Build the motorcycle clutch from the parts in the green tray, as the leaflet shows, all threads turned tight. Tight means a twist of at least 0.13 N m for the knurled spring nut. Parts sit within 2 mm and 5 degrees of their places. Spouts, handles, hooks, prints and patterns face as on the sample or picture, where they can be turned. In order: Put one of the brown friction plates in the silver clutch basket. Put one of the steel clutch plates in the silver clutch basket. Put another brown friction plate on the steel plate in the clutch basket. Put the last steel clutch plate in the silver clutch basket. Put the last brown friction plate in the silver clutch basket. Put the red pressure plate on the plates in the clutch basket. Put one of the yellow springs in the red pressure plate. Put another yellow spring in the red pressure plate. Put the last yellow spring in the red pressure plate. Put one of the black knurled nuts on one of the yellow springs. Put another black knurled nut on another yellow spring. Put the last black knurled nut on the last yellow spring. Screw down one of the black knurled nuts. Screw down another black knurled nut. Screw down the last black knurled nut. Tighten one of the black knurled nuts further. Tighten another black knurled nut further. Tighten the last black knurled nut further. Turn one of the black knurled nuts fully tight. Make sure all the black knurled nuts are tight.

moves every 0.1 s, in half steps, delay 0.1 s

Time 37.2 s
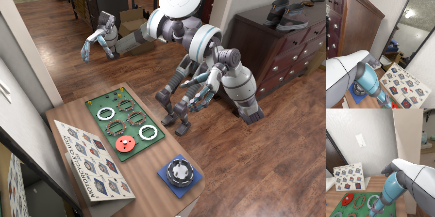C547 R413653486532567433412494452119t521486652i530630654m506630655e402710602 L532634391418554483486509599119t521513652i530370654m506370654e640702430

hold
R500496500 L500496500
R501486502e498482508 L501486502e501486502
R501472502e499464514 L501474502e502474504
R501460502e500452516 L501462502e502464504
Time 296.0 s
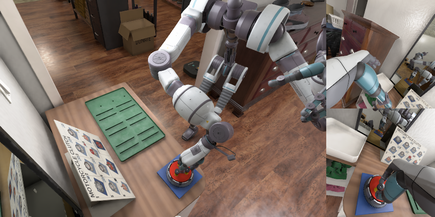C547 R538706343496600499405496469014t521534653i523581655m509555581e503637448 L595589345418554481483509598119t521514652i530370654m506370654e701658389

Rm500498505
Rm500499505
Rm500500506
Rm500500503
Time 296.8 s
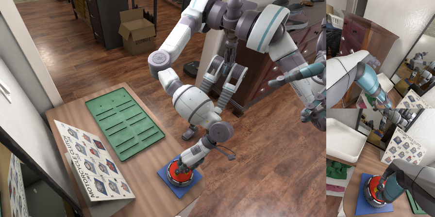C547 R538705343496600499405496468014t521534653i523582655m509554593e502636448 L595589345418554481483509598119t521514652i530370654m506370654e701658389

R499482501500468500500
R497486500500464500500
R496488499501462499500
R496490499501462499500
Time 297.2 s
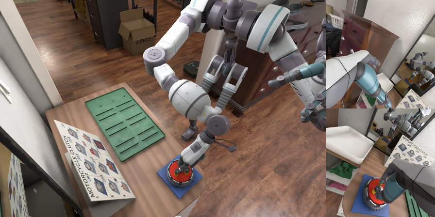C547 R538701343496600498414496449014t521534653i523582655m509554593e496633451 L595589345418554481483509598119t521514652i530370654m506370654e700658389

R492492500499462499500
R490494499499462499500e459484527
R487496499499464499500e461482527
R486496498499464499500
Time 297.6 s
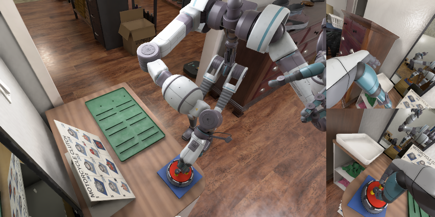C547 R536699343497600497432496427014t521534653i523582655m509554593e488630456 L595589345418554481483509598119t521514652i530370654m506370654e701658389

R487500496500462497500
R487502496501462499500
R486500498499464499500
R487498499499462499500e470488524
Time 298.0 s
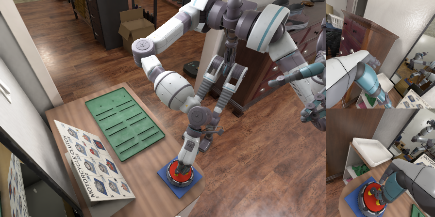C547 R534699342498600497454496411014t521534653i523582655m509554593e481628462 L595589345418554481483509598119t521514652i530370654m506370654e700658390

R486500498500462497500e473484521
R487500496501462499500
R486502498501464499500
R489500498500464497500
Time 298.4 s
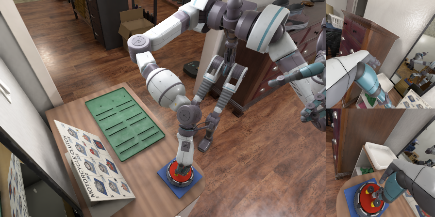C547 R531699341499600497481497402014t521534653i523582655m509554593e476626466 L595589345418554481483509598119t521514652i530370654m506370654e701658389

R486500498500462497500
R486500498499462499500e488484510
R487500496499464499500
R489502498500464500500
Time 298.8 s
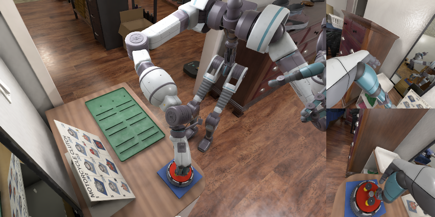C547 R528699341500600497509497400014t521534653i523582655m509554593e473623469 L595589345418554481483509598119t521514652i530370654m506370654e701658389

R489508498501462499500
R490508496501462499500
R491510498501464499500
R496514499500464500500
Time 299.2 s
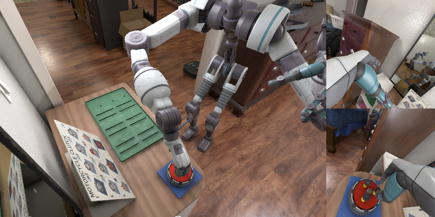C547 R526700340501600497536497407014t521534653i523582655m509554593e473624469 L595589345418554481483509598119t521514652i530370654m506370654e701658389

R497516500499464499500e514526494
R500522500499476499500e511522494
R500522500
R501518501
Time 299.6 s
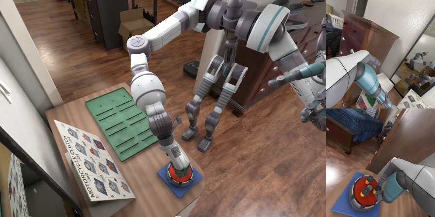C547 R526703340502600497556496417014t521534653i523582655m509554593e475629468 L595589345418554481483509598119t521514652i530370654m506370654e701658389

hold
hold
hold
R506502511
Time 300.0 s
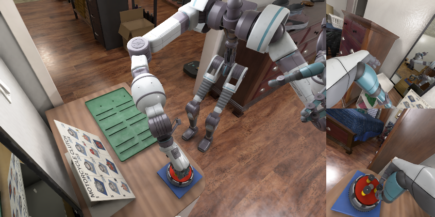C547 R526705340502600497557496418014t521534653i523582655m509554593e475630468 L595589345418554481483509598119t521514652i530370654m506370654e701658389

R512502522
R507500534
R499498534
R492500506
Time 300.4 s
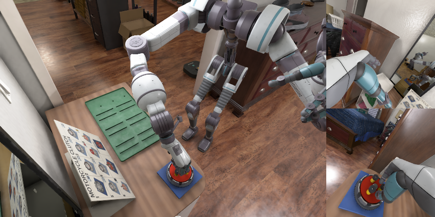C547 R527705345502600497557496418014t521534653i523582655m509554593e473630471 L595589345418554481483509598119t521514652i530370654m506370654e701658389

R486500474
R473502464i499500500
R461500469e514498485
R479502467
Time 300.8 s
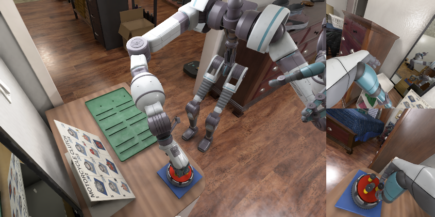C547 R524705342502600497557496418015t521534653i523585655m509554593e474631470 L596589345418554481482509598119t521514652i530370654m506370654e701658389

R508498464
R531500487
R539498511
R539500514t502501500
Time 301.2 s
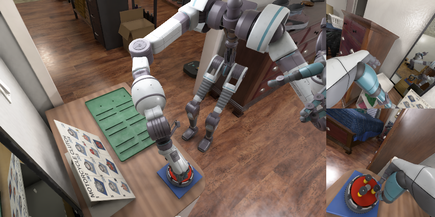C547 R525705338502600497557496418016t519532653i523582655m509554593e478631466 L595589345418554481483509598119t521514652i530370654m506370654e700658390

R540500504t504504500
R517498505t505507499e497492497
R488500510t503510499
R469502507t501509499
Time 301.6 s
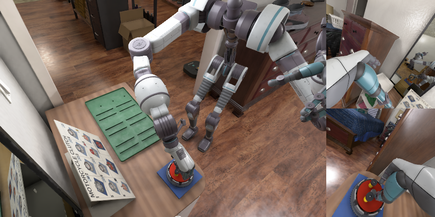C547 R530705340502600497557496418016t523531654i523582655m509554593e477630466 L595589345418554481483509598119t521514652i530370654m506370654e700658389

R472504501
R483504498
Rt498502499
R500500497t498501499
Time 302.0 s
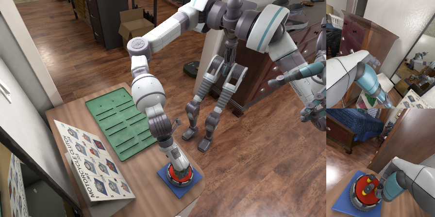C547 R526706340502600497557496418011t523537653i523582655m509554593e475631468 L595589345418554481483509598119t521514652i530370654m506370654e701658389

Rt498500499
hold
Rt498500500
R500500500t499499500i500498500
Rt500498501i501495500
hold
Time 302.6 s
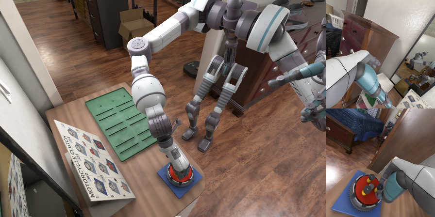C547 R526706340502600497557496418012t521535653i523582655m509554593e476631468 L595589345418554481483509598119t521514652i530370654m506370654e701658389

Ri500495500
Ri500495500
Rt500501500i500499500
Rt500507498i501494498m500500499
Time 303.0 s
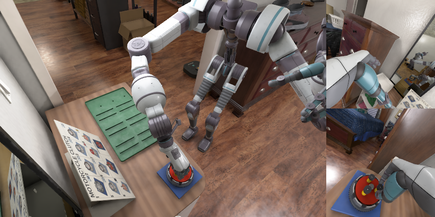C547 R526706340502600497557496418011t521534654i523577655m509554593e476631468 L595589345418554481483509598119t521514652i530370654m506370654e701658389

Rt501515496i502487495m500500496
Rt502522494i504480493
Rt502521493i504479492m500500496
Rt502521494m500500496
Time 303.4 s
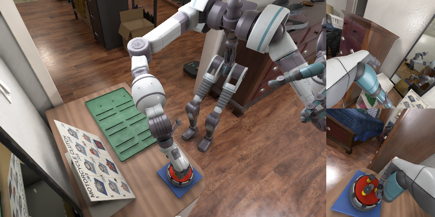C547 R526706340502600497556496418007t522538653i524576654m509554589e476631468 L595589345418554481483509598119t521514652i530370654m506370654e701658389

Ri503478492m500500496
Rm500500496
Rm500500496
hold
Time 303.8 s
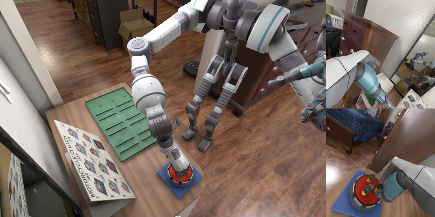C547 R526706340502600497556496418007t522538653i524575654m509554585e476631468 L595589345418554481483509598119t521514652i530370654m506370654e701658389

R500500500500502500500m500500496
R500500500500516500500
R500498500500530500500
R500498500500538500500m500501498
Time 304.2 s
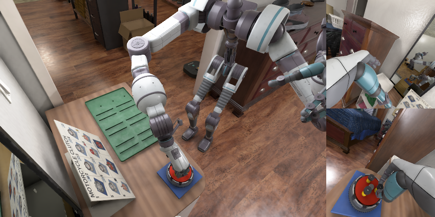C547 R526706340502600497550496413007t521538653i525575654m509554580e475630468 L595589345418554481483509598119t521514652i530370654m506370654e701658389

R500498500500540500500e492466500
R500498500500540500500t506521494
R500498500500538500500
R497500500500524500500
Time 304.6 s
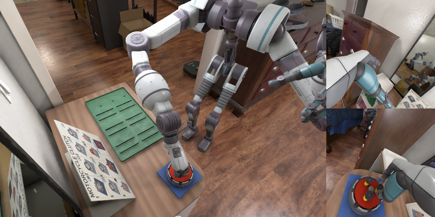C547 R526706340501600497523497403007t518538653i525575654m509555579e473624469 L595589345418554481483509598119t521514652i530370654m506370654e701658390

hold
R500498500499502501500
hold
Rt507522494i502480493
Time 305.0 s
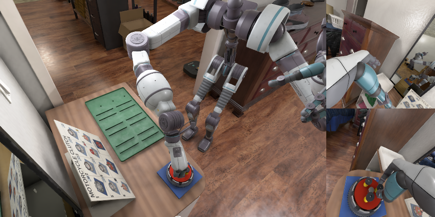C547 R526706340501600496516496401007t519538653i525575654m509555579e473624469 L595589345418554481483509598119t521514652i530370654m506370654e701658390

R499498501500502500500
R499498501500512500500
R497500500500522500500t507521493
R500500500500526500500
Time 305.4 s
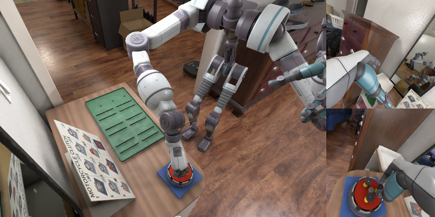C547 R526706340501600496510496401007t520538653i524575655m509555579e473624469 L595589345418554481483509598119t521514652i530370654m506370654e701658390

R500500500500524500500e504500496
R500500500500516500500
hold
hold
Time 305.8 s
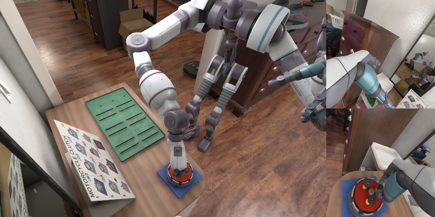C547 R526706340500600496496496400007t520538653i524575655m509555579e474625468 L595589345418554481483509598119t521514652i530370654m506370654e700658390

R499498501501502501500
R499500501501514501500
R500500500500528500500t507521494
R500498500500536500500
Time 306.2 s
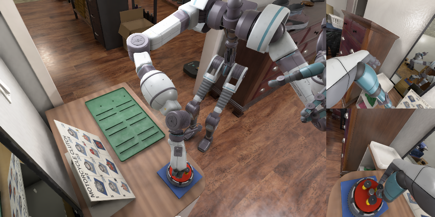C547 R526706340500600497490497401007t520538653i524575655m509555579e474625468 L595589345418554481483509598119t521514652i530370654m506370654e701658390

R500500500500534500500
R500500500500522500500
hold
Rt508522493
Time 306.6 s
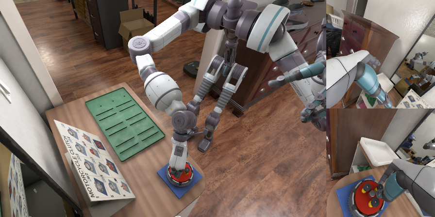C547 R526706340500600496471496404007t520538653i524575655m509555579e476628466 L595589345418554481483509598119t521514652i530370654m506370654e701658390

hold
R500498500500502500500
R501498501500512500500e504496493
R501500501501524501500
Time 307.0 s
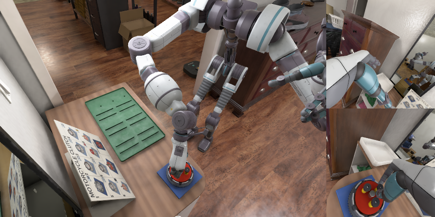C547 R525706340500600496470496405007t520538653i524575655m509555579e477628466 L595589345418554481483509598119t521514652i530370654m506370654e701658390

R501500501501530501500
R500498500500528500500
R500500503500518500500
hold
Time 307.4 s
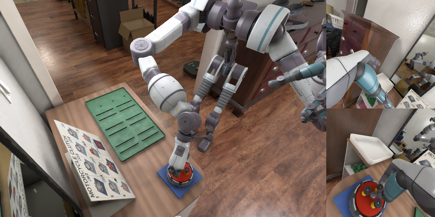C547 R526706340499600497452497412007t520538653i524575655m509555579e479629464 L595589345418554481483509598119t521514652i530370654m506370654e701658389

hold
R500500500500502500500
R500500500500512500500
R501500501500524500500
R501500501501528501500e520500481
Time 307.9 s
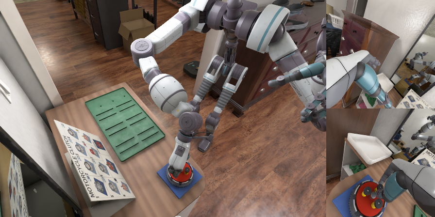C547 R526706340499600497447496415007t520538653i524575655m509555579e481631462 L595589345418554481483509598119t521514652i530370654m506370654e701658389

R501500501501528501500t509521493i503480493
R501498501501518501500
hold
R501500501500502500500
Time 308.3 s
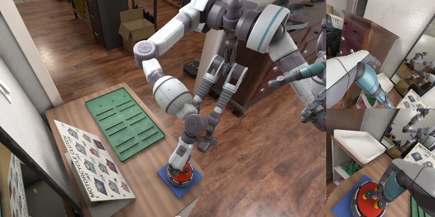C547 R526706340498600497435497424007t520538653i524575655m509555579e484631460 L595589345418554481483509598119t521514652i530370654m506370654e701658389

hold
R501498501500502500500
R500498500500510500500
R501500501500520500500
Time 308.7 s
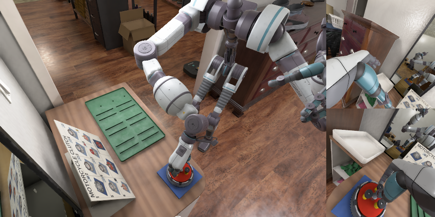C547 R525706340498600497434496425007t521538653i524575655m509555579e484631460 L595589345418554481483509598119t521514652i530370654m506370654e701658389

R501500501500526500500
R501498501500524500500
R501498501501516501500
hold
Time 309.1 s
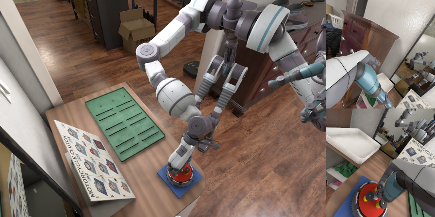C547 R525706340498600497423496436007t521538653i524575655m509555579e487633457 L595589345418554481483509598119t521514652i530370654m506370654e701658389

hold
hold
R501500501500506500500e505494494
R501500501500516500500
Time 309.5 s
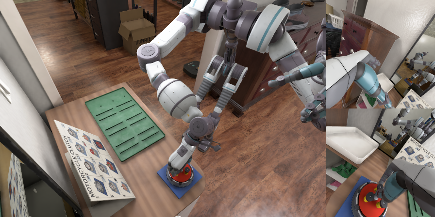C547 R525706340497600498422496438007t521538653i524576655m509555579e488633457 L595589345418554481483509598119t521514652i530370654m506370654e701658389

R501498501500522500500
R501500501500524500500
R501500501500518500500
R501498501500510500500t510521493
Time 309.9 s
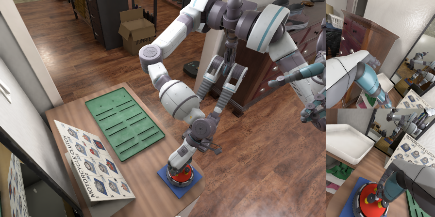C547 R525706340497600498414496449007t521538653i524575655m509555579e492633454 L595589345418554481483509598119t521514652i530370654m506370654e701658389

hold
hold
R500500503t502519494
R500498500500500500500
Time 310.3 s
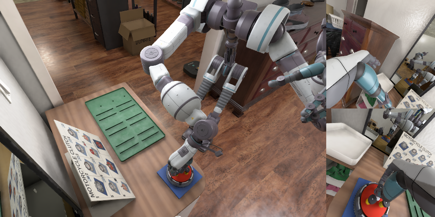C547 R526706340497600497412496452005t528540652i524575655m509555579e493634453 L595589345418554481483509598119t521514652i530370654m506370654e701658389

hold
hold
hold
R500500500t500519494i503479492
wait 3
Rt500513496i502485495
Rt500504499i501496499
Rt500499500i500501500
hold
Rt500499500
Ri500500499
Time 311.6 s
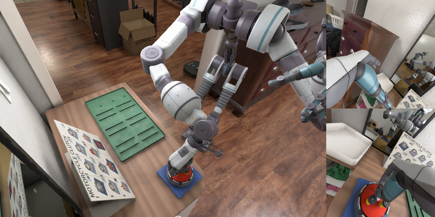C547 R526706340497600497412496452009t526537653i524577655m509555579e493634453 L595589345418554481483509598119t521514652i530370654m506370654e701658389

Rt500498500i499502500
Rt500498500
Rt500498500
R500500503t499499500i500502500m500500502
R499500504
Rm500500502
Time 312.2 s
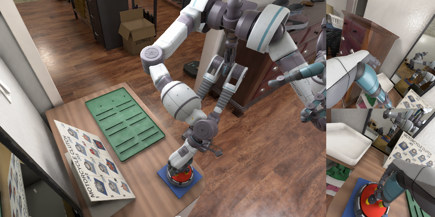C547 R526706340497600497412496452012t526535652i523580655m509555580e493634453 L595589345418554481483509598119t521514652i530370654m506370654e701658389

Rt499500500m500499503
Rt498500501i500501500m500498505
Rt497499501m500500504
R500496500m500497505
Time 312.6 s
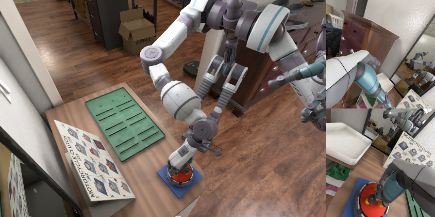C547 R526706341497600497412496452012t524535653i523581655m509554584e493634454 L595589345418554481483509598119t521514652i530370654m506370654e701658389

R500482500499502499500t498499500m500498505
R502468504494504497500m500498505
R505466518484510494500t499500500
R509474535477516490500m500501502
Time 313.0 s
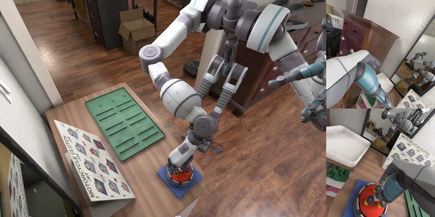C547 R526701341498600494411496454012t522534653i523582655m509552590e491633454 L595589345418554481483509598119t521514652i530370654m506370654e701658389

R510486548473518488500e455522546
R512500552473516488500m500501501e458528548
R512520546474516490500m500501501e471540546
R510534534477514490500m500501502e485544537
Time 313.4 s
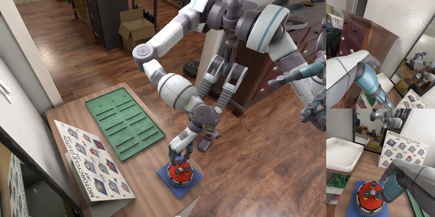C547 R528699350504596474406495466013t522534653i523582655m509553591e483637463 L595589345418554481483509598119t521514652i530370654m506370654e700658389

R505536515487508493500
R504528501m500501501
R508514488
R515506481
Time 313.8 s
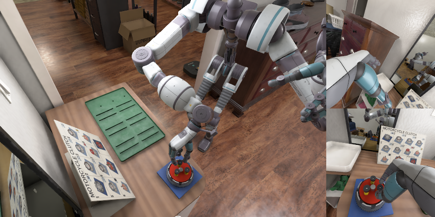C547 R530705352507594466404496472013t522534653i523582655m509554593e481644469 L595589345418554481483509598119t521514652i530370654m506370654e701658389

R523500483
R525500493
R502500513e494498503
R481500529e475494521
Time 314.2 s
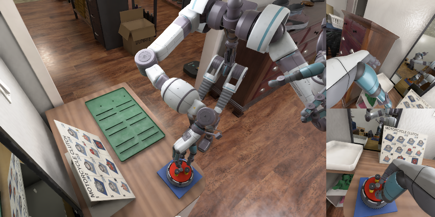C547 R534705350506594466404496471013t522534653i523582655m509554593e485645465 L595589345418554481483509598119t521514652i530370654m506370654e701658389

R486500542i499499500
R495500544
R474498522i500495499
R454498493i500494499e481490515
